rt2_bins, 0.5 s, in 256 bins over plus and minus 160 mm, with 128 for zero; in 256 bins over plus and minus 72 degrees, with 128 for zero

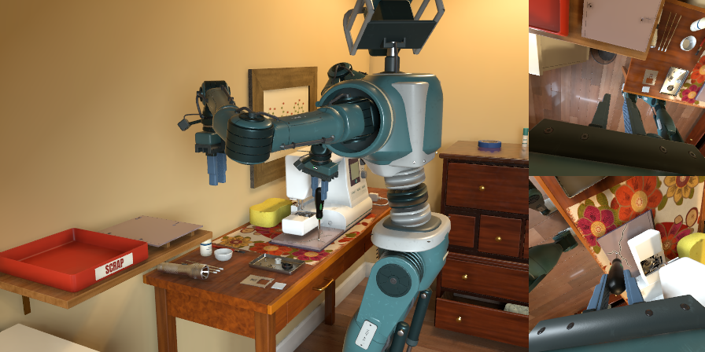R 308 -174 951, 12 -24 -96, 96 -21 17, 25. L 356 329 1098, 0 0 -100, -1 -100 0, 23. Base. Camera -393 1389 1382, 49 -85 -21, -87 -50 -2

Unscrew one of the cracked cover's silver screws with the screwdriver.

0 128 128 131 134 121 91 254 128 128 128 128 128 128 201 128 128 128
